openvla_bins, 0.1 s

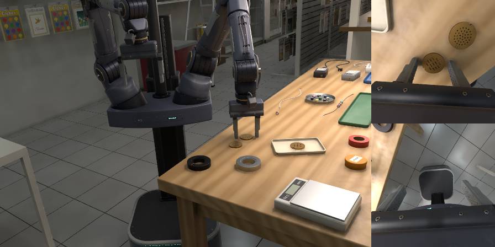R -138 -142 1094, 8 93 37, -100 7 6, 110. L 212 37 1168, 8 93 37, -100 7 6, 60. Camera 495, -9 -93 -37

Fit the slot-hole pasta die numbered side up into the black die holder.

128 128 128 128 128 128 255 128 128 128 128 128 128 90
